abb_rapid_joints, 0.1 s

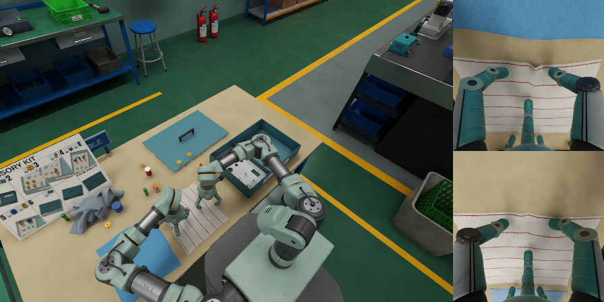R joints 82 27 -91 112 -132 106 80, 437 -84 26, 0 0 -100, -87 49 0, 75, tips 0 -45 147, 40 23 147, -40 23 147. L joints 73 27 -79 111 -145 122 69, 443 91 28, 0 0 -100, 86 50 0, 76, tips 0 46 147, 40 -23 147, -39 -23 146. Torso joints 300. Base. Camera 18 261 1062, 43 -47 -77, -69 -72 5
T_ROB_R: MoveAbsJ [82.4,27.5,-91.4,111.7,-132.1,106.2,80.4], vmax, fine, tool0;
T_ROB_R: g_MoveTo 75.4;
T_ROB_R: Set_thumb [0.0,-45.5,146.6];
T_ROB_R: Set_index [39.8,22.8,146.6];
T_ROB_R: Set_middle [-39.8,22.6,146.8];
T_ROB_L: MoveAbsJ [73.3,27.4,-78.8,110.6,-145.1,121.9,69.1], vmax, fine, tool0;
T_ROB_L: g_MoveTo 75.5;
T_ROB_L: Set_thumb [0.0,45.9,147.0];
T_ROB_L: Set_index [40.1,-22.7,146.6];
T_ROB_L: Set_middle [-39.3,-22.6,146.5];
Set_torso [300.1];
Set_base [0.0,0.0,0.0];

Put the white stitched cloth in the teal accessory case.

T_ROB_R: MoveAbsJ [81.9,27.5,-91.7,111.5,-132.6,105.8,80.5], vmax, fine, tool0;
T_ROB_R: g_MoveTo 75.1;
T_ROB_R: Set_thumb [0.0,-45.2,146.5];
T_ROB_R: Set_index [39.6,22.6,146.5];
T_ROB_R: Set_middle [-39.7,22.4,146.8];
T_ROB_L: MoveAbsJ [72.7,27.3,-79.0,110.4,-145.5,121.3,69.2], vmax, fine, tool0;
T_ROB_L: g_MoveTo 75.3;
T_ROB_L: Set_thumb [0.0,45.7,147.0];
T_ROB_L: Set_index [39.9,-22.4,146.6];
T_ROB_L: Set_middle [-39.1,-22.6,146.5];
Set_base [0.0,0.1,0.0];
